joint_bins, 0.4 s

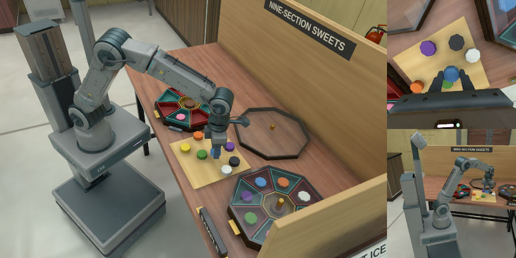R joints -12 27 13 90 -6 64 -18, 557 194 57, 0 1 -100, 70 -72 0, 39. Torso joints 325. Base. Camera 914 -368 790, -46 56 -69, 75 66 3

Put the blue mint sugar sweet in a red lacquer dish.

117 107 136 150 130 127 134 90 128 128 128 128
